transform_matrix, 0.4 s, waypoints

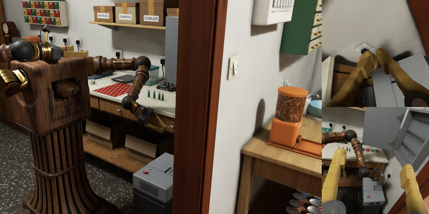R 410 -115 1194, 18 98 -10, 98 -18 -6, 100. L 608 190 806, 84 20 -50, -3 -91 -42, 5. Camera 1342 -837 1384, -55 76 -35, 81 59 1
right matrix: 0.077 0.982 0.175 0.410 0.091 -0.182 0.979 -0.115 0.993 -0.059 -0.104 1.194; gripper: 0.100
left matrix: 0.539 -0.029 0.842 0.608 -0.366 -0.908 0.203 0.190 0.759 -0.418 -0.500 0.806; gripper: 0.005

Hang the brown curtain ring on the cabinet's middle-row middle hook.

right matrix: 0.076 0.981 0.176 0.410 0.092 -0.183 0.979 -0.115 0.993 -0.059 -0.105 1.193
left matrix: 0.347 -0.069 0.935 0.631 -0.350 -0.935 0.061 0.220 0.870 -0.348 -0.349 0.968; gripper: 0.000
